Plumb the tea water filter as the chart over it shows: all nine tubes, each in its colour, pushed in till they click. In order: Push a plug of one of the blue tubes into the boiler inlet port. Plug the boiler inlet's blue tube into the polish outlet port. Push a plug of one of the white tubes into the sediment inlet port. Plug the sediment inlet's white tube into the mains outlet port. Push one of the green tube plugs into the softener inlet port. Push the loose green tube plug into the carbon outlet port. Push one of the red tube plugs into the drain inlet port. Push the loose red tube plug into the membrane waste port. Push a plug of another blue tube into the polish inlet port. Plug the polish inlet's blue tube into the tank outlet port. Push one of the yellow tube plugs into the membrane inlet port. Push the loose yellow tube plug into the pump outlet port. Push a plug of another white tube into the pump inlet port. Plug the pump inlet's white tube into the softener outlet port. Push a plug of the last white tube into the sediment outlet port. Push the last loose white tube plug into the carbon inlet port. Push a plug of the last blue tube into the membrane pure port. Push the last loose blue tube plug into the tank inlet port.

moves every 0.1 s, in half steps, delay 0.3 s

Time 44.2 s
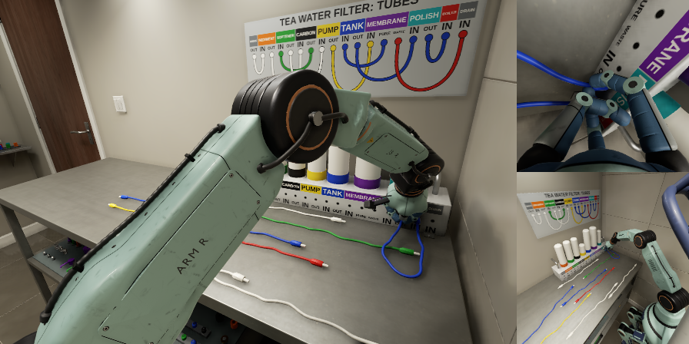C521 R592595404528581551539441571031t500529601i510482635m492481634e506512330

R494504492
R493502490
R494500492500500500500
R496500495
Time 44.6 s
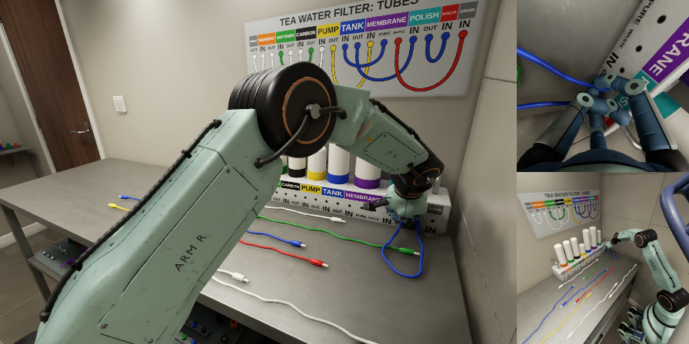C521 R590595402528581552538441571022t500528601i509490639m491489639e505510329

R498500497t500500501i482502491m517503493
Ri481500489m517502491
Rm517500491
Ri480499488
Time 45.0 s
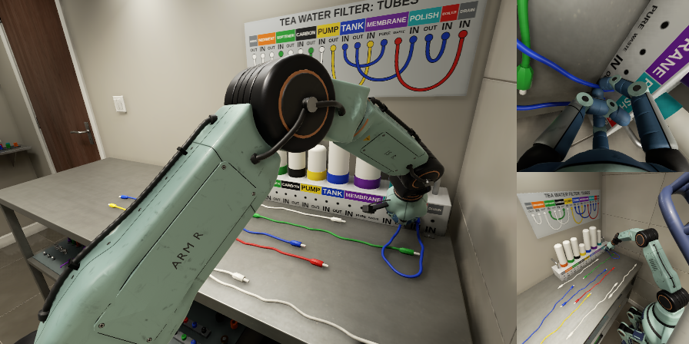C521 R589596400528581552539442571016t500529601i509497642m492496642e504509327

Ri480498488m518500490
Ri503504500m494504502
Ri510506499m490506500
Rt500500499m490506499
Ri510506499m489507500
Ri507507503m493508503
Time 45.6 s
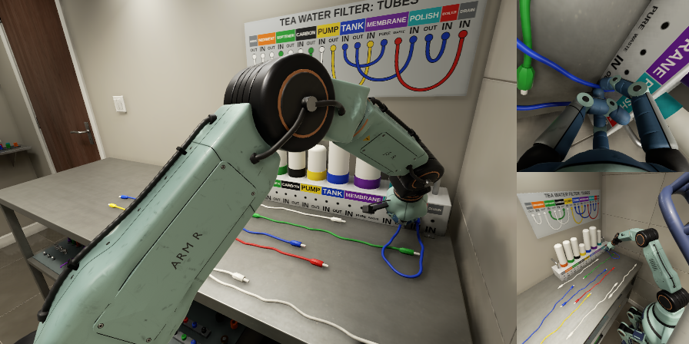C521 R589596400528581552539441571016t500529602i509498642m491497642e504508327

Rt500500501i502506505m498507505
Ri499504504m501505504
Ri497502502m503502502
hold
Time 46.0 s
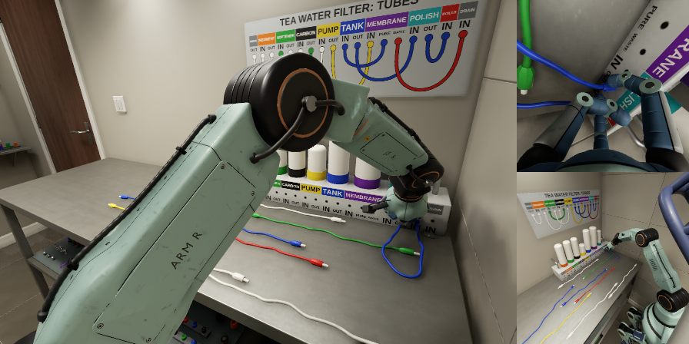C521 R589596400528581552538441571031t500529601i520505642m479505642e504508327

hold
R483482507
R464466519498502501500
R444464532497502502500
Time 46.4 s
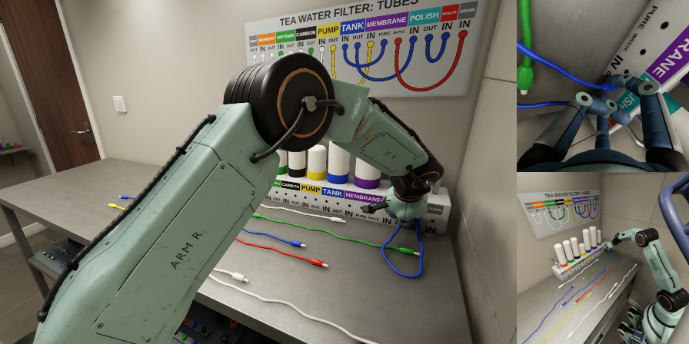C521 R589596400528581552538441571032t500529602i519510646m481510646e504508327

R428474541495502504500
R418486548492502503500
R411494551492504503500
R411498551494504505500
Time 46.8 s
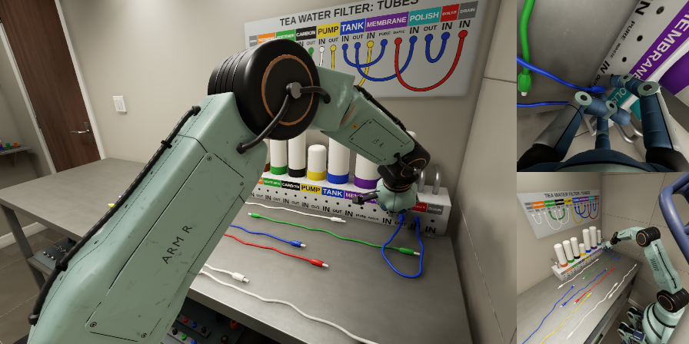C521 R582590404528582551540442571032t500529602i519510646m481510646e498504328

R408498553492504506500
R409498552492504506500
R409500552492504506500
R409502552492504506500
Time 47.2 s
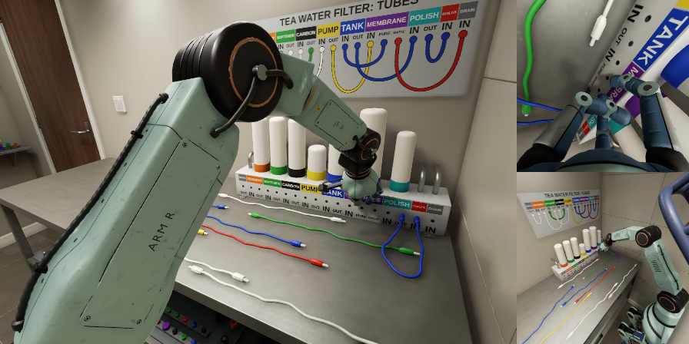C521 R563588414527585546543447573032t500529602i519510646m481510646e489499331

R411508551494504505500
R420528544495502504500
R437546536
R459556522500500503500
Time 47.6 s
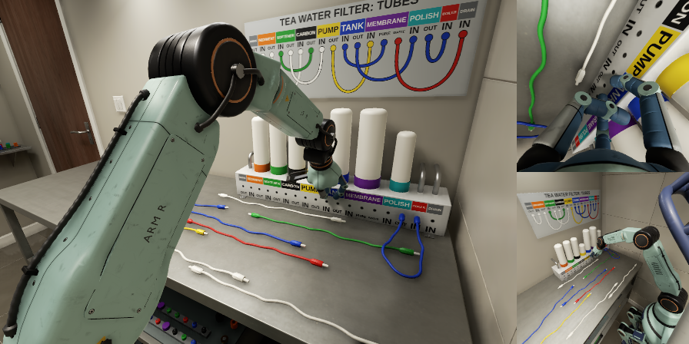C521 R543588425525588539547453575032t500529602i519510646m481510646e481499335

R478554511
R491544504
R497532502500500500500
R500518500
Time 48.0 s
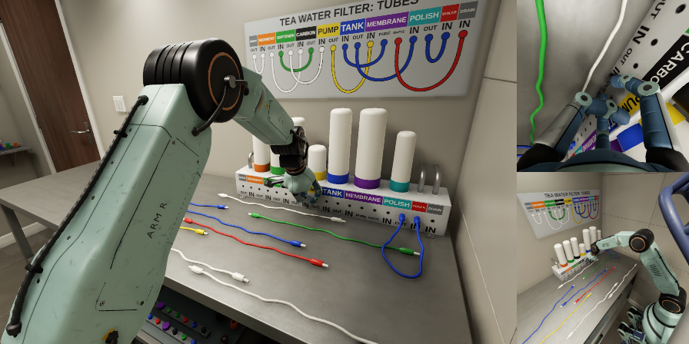C521 R529597433524590537549456576032t500529602i519510646m481510646e478501341

hold
hold
hold
R494500489
